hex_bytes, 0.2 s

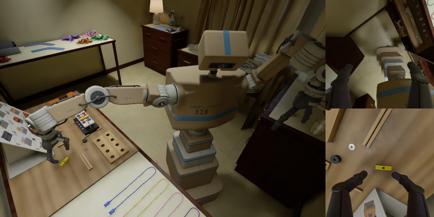R -486 689 465, 0 100 1, -22 1 -97, 58, tips 0 -38 146, 0 37 147. L 521 443 454, 0 100 0, -96 0 -26, 126, tips 0 75 146, 0 -74 147. Base. Camera 1556, 1 64 77, 100 -2 0

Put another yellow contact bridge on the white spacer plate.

80C85186B80D7F886E8998008008008008008007FC8007FE800800800000800800800800800800800800800
